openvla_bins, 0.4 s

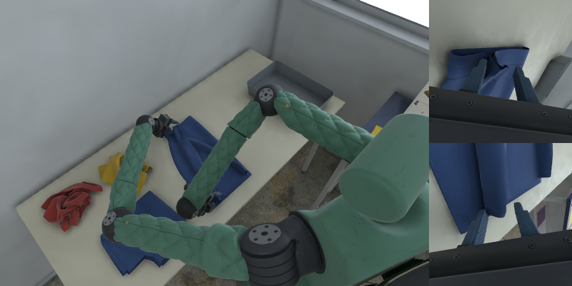R 4 245 1274, 50 1 86, 50 -82 -28, 45. L -211 -83 1514, 50 1 86, 49 -82 -28, 45. Base. Camera 1219, -1 -59 -81

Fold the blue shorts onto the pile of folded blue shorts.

132 121 125 128 128 128 140 132 121 125 128 128 128 140 128 128 128
